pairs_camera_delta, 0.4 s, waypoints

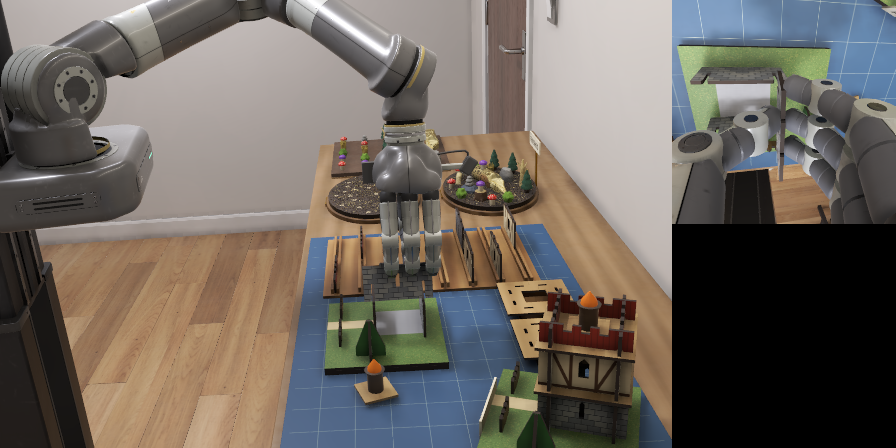R 112 55 1135, 7 98 19, -4 20 -98, 0, tips 0 -13 175, 30 8 178, 0 9 177, -30 9 177. Base. Camera 624, -8 -93 -37

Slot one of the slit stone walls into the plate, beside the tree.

position x=+1 y=+9 z=+3 rotation rx=+0.5 ry=+0.8 rz=+0.1 thumb thumb_x=+0 thumb_y=+19 thumb_z=-9 index index_x=+0 index_y=-11 index_z=-5 middle middle_x=+0 middle_y=-12 middle_z=-5 ring ring_x=+0 ring_y=-11 ring_z=-5 | base forward=+0 left=+0 turn_left=+0.0
